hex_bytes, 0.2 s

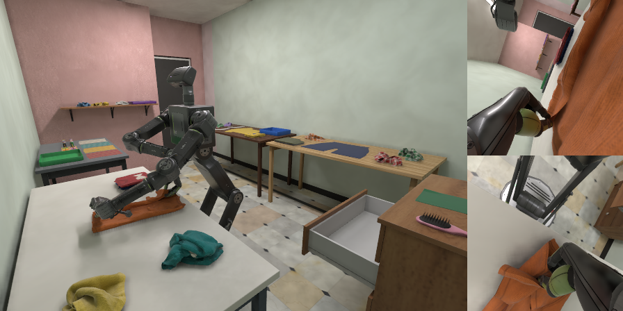R -387 541 1162, -58 69 -43, 66 71 24, 0, tips 15 39 123, 21 49 125, 3 45 125, -13 47 122, -28 49 110. L -671 559 985, -64 73 23, 21 46 -86, 0, tips 15 -39 125, 16 -53 126, 7 -45 63, -10 -43 56, -22 -42 50. Base. Camera 1370, -1 27 96, 100 2 0

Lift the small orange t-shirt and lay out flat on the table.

800800800800800800FFF8008008008008008008008008008008008008008008007FC7F6800800800800FFF800800800800800800800800800800800800800800800800800800
